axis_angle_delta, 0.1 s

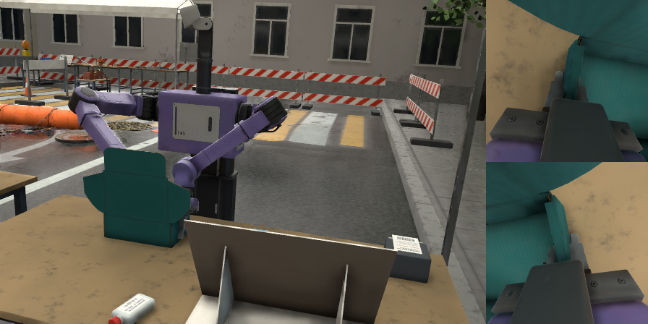R 539 -122 801, 34 1 -94, 1 -100 -1, 14. L 540 102 804, 36 0 -93, 1 -100 0, 15. Base. Camera 1731 595 1388, -94 -23 -25, -25 97 6

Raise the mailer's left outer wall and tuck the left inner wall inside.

right position: 0.2 -0.2 -2.0; rotation: -0.13 -0.98 -0.13 2.3; gripper: 1.2
left position: 0.3 -0.1 -1.9; rotation: -0.28 -0.31 -0.91 0.5; gripper: 1.2
base: 0.0 0.0 0.0
